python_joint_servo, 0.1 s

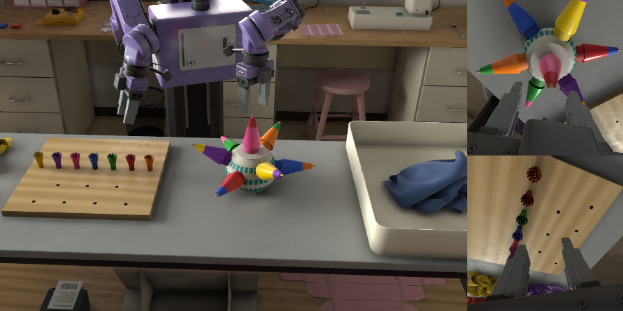R joints 164 10 4 101 -8 -77 115, 492 -326 224, 1 -28 -96, 98 17 -4, 42. L joints 119 -4 66 40 87 120 -157, 595 8 259, -1 0 -100, 40 -91 0, 58. Torso joints 626. Base. Camera 1866 -440 940, -81 25 -53, 29 96 0
right.servo_j([2.859, 0.168, 0.061, 1.765, -0.131, -1.351, 2.009])
right.gripper.move(0.042)
left.servo_j([2.075, -0.065, 1.147, 0.695, 1.518, 2.097, -2.749])
left.gripper.move(0.058)
torso.move(0.626)
base.move(0.000, 0.000, 0.000)

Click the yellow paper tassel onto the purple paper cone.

right.servo_j([2.875, 0.193, -0.097, 1.833, -0.181, -1.280, 2.082])
left.servo_j([2.049, -0.107, 1.145, 0.636, 1.516, 2.090, -2.752])
